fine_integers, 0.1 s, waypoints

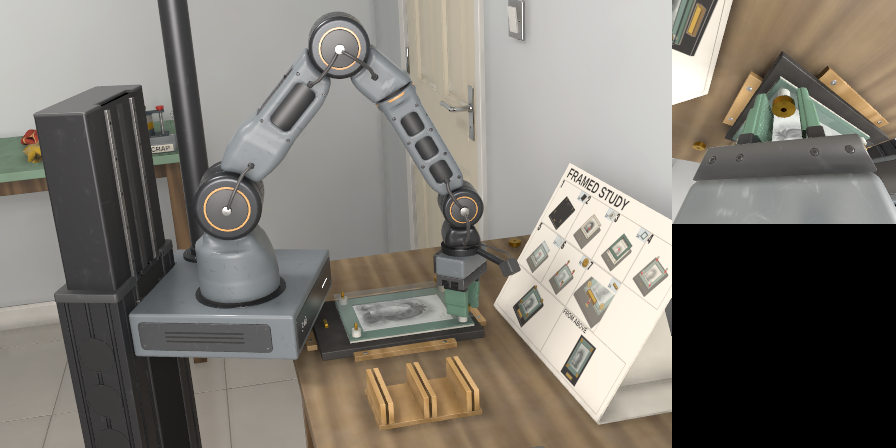R 438 86 54, 0 0 -100, -39 -92 0, 32. Base. Camera 526 -1324 711, -20 92 -33, 98 19 -8
43784,8557,5387,30777,-6178,-46,3201,0,0,0

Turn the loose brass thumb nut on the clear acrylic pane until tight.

43740,8525,5401,30762,-6275,-43,1,0,0,-1
